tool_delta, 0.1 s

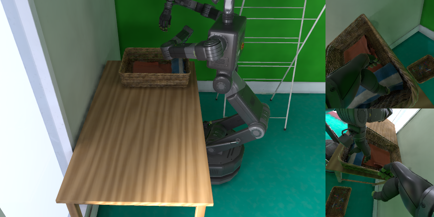R 36 839 2051, 4 100 8, -37 8 -92, 55, tips 15 12 125, 21 82 126, 4 82 126, -13 82 122, -27 84 109. L 103 994 1892, 17 98 6, 98 -17 -5, 84, tips 15 3 125, 21 -97 126, 4 -96 125, -13 -97 122, -28 -97 106. Base. Camera 1080, 0 62 78, 100 0 0

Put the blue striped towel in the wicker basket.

R500500499500500500501t500501500i500500500m500500500r500500500l500500500 L498500480498500500505t500503500i500497500m500497500r500499500l500499500 B500500500
